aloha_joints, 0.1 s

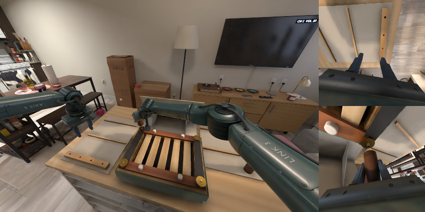R joints 88 -5 -105 52 -105 42 -143, 646 126 166, 54 35 -77, -53 85 1, 35. L joints 106 57 -115 87 -89 79 -90, 516 385 191, 7 13 -99, -87 49 0, 50. Torso joints 411. Base. Camera 119 1 582, 86 1 -52, 1 -100 0
[1.851, 0.987, -2.005, 1.518, -1.557, 1.384, -1.576, 0.45, 1.536, -0.094, -1.830, 0.907, -1.835, 0.738, -2.500, 0.32, 0.411, 0.000, 0.000, 0.000]

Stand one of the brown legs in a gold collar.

[1.852, 0.987, -2.005, 1.520, -1.557, 1.385, -1.575, 0.45, 1.549, -0.058, -1.849, 0.990, -1.878, 0.735, -2.427, 0.23, 0.411, 0.000, 0.000, 0.000]
